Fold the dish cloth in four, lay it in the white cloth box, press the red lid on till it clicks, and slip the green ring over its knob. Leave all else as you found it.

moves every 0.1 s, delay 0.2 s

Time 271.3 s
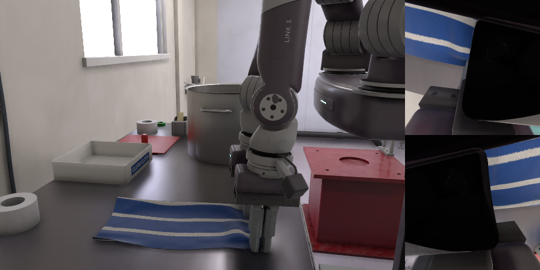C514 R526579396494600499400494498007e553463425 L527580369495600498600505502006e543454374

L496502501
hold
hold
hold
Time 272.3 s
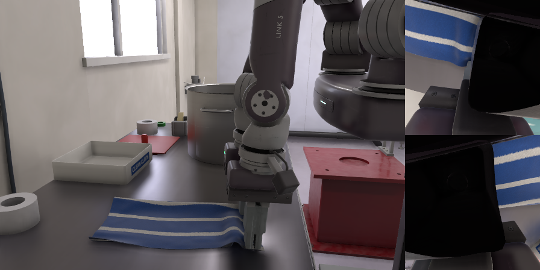C514 R523577396495600499400495498004e552462426 L524577369494600498600506502002e540452374

R491482502 L491483502
R493488501 L493488501501501500500
R493489500499500501500 L493489501
R493489501 L493489502
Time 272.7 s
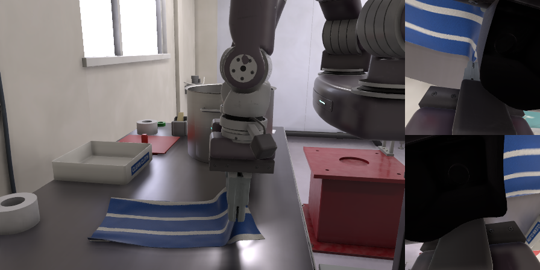C514 R517565397494600496400494500004e551455431 L517566370495600498600505501002e533440374

R494489502499501500500 L493488502
R494489502499501500500 L493488502499501499500
R488486502498501502500 L488487502
R478481503497501503500 L477482504501501500500
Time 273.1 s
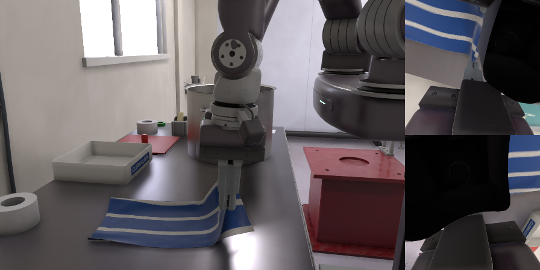C514 R514561397493600495400493501004e551452433 L514561370495600499600505500002e529435374

R469480505497501504500 L468481506502502500500
R462487506497502505500 L460487508501503500500
R458497506496503506500 L456496507500502500500
R458507506497503506500 L456506506500502500500
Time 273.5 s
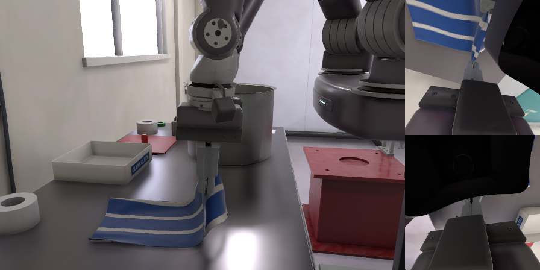C514 R504553398490599491401490502004e549450436 L504554371496600499600504498002e529431376

R460515505498502505500 L458514506500502501500
R464520504498502505500 L463519505500502501500
R469523505498502504500 L467522505500502501500
R474525505499502503500 L472525504500502501500
